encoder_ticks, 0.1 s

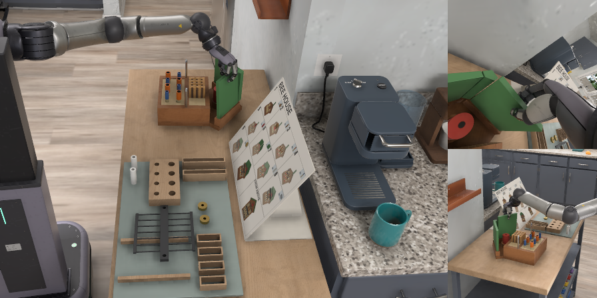R joints 71 44 -95 70 93 -63 22, 96 -746 996, -8 -4 -100, -66 -74 8, 7, tips 13 29 104, 20 49 105, 6 48 105, -8 36 46. Torso joints 799. Base. Camera -1289 -403 1897, 74 -19 -65, -19 -98 6
2854,2550,966,2842,3107,1326,2302,7,13,29,104,20,49,105,6,48,105,-8,36,46,799,0,0,2048

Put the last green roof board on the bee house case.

2882,2608,969,2778,3107,1299,2297,0,14,43,100,19,43,102,5,41,101,-8,36,47,799,0,0,2048
